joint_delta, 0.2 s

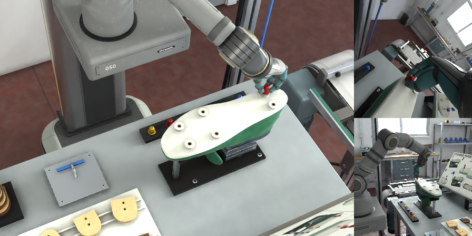R joints 17 32 42 89 17 55 -80, 477 212 206, 0 0 -100, 1 100 0, 7, tips 12 28 104, 20 46 105, 5 49 106. Torso joints 570. Base. Camera 1104 -370 1223, -51 29 -81, 44 90 5

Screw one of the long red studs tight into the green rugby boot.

R475374452642543300732493t501511497i499497499m500492496 B500500500
